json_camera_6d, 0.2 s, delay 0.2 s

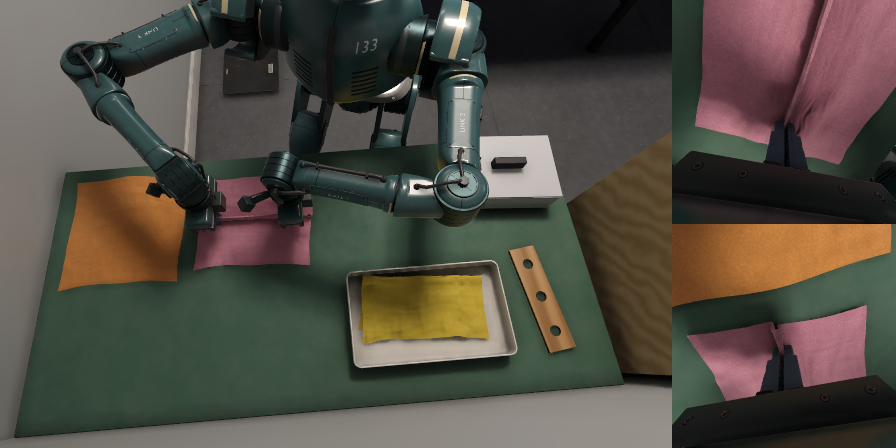R -274 -11 843, 1 33 94, -7 -94 33, 3. L -93 -20 842, 2 34 94, -10 -94 34, 2. Base. Camera 798, -1 -34 -94
{"right": {"position": [-0.274, -0.011, 0.843], "rotation": [-0.997, 0.073, -0.015, -0.074, -0.940, 0.334], "gripper": 0.003}, "left": {"position": [-0.093, -0.020, 0.842], "rotation": [-0.995, 0.099, -0.018, -0.099, -0.936, 0.338], "gripper": 0.002}, "base": [0.000, 0.000, 0.000]}

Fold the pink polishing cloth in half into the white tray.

{"right": {"position": [-0.274, -0.026, 0.804], "rotation": [-0.997, 0.073, -0.018, -0.074, -0.940, 0.333], "gripper": 0.006}, "left": {"position": [-0.093, -0.034, 0.804], "rotation": [-0.995, 0.100, -0.017, -0.100, -0.936, 0.337], "gripper": 0.004}, "base": [0.000, 0.000, 0.001]}
